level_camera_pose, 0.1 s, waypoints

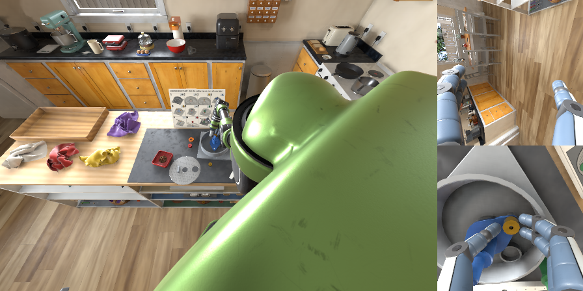R -23 850 670, 0 100 0, 60 1 80, 27, tips 0 -23 146, 12 22 147, -12 21 147. L -544 656 -180, -82 57 9, 57 82 -6, 126, tips 0 75 145, 12 -74 147, -12 -74 147. Base. Head -54 56. Camera 922, 0 83 56, 100 0 0
R494712417500600500560501580027t500500500i500500500m500500500 L364664205418557509557582494126t500500500i500500500m500500500 B500500500 E500500

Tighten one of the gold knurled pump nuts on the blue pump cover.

R494712417500600499560501580020t500505500i500494500m500494500 E505500
